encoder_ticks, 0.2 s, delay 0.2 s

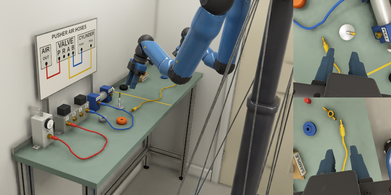R joints 36 -2 112 -8 -91 61, 392 -480 126, 18 -30 -94, -97 11 -22, 30. L joints -39 22 82 -17 -100 91, 508 -51 129, 23 18 -96, 81 -58 8, 30. Torso joints 820. Base. Camera -187 1403 775, 35 -84 -40, -91 -41 6
2459,2026,3326,1961,1010,2736,30,1603,2297,2986,1858,910,3079,30,820,0,0,2048

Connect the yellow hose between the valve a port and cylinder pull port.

2459,2025,3323,1961,1014,2737,30,1572,2247,3060,1867,895,3304,30,820,0,0,2048
